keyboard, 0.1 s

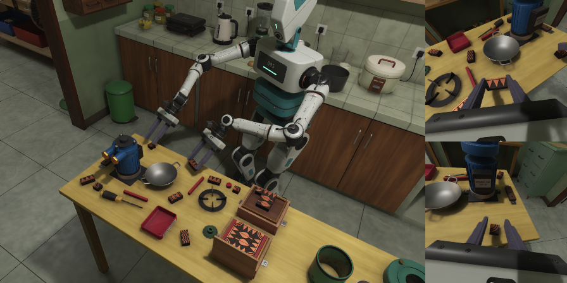R -253 998 1171, -54 64 -54, -71 0 71, 47. L -21 994 1009, -58 71 -40, -56 0 83, 58. Base. Camera 1056, 4 65 76, 100 -7 0

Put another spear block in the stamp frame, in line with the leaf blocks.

L> d15 r7 s14 q1 x10
